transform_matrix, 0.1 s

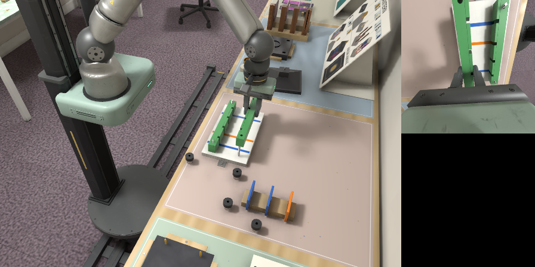R 547 6 92, 0 0 -100, -100 2 0, 23. Camera 661 -758 754, -25 66 -71, 94 33 -2
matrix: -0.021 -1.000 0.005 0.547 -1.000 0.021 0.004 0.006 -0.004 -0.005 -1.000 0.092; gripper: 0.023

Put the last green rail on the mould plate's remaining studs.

matrix: -0.021 -1.000 0.003 0.544 -1.000 0.021 0.002 0.005 -0.002 -0.003 -1.000 0.090; gripper: 0.000
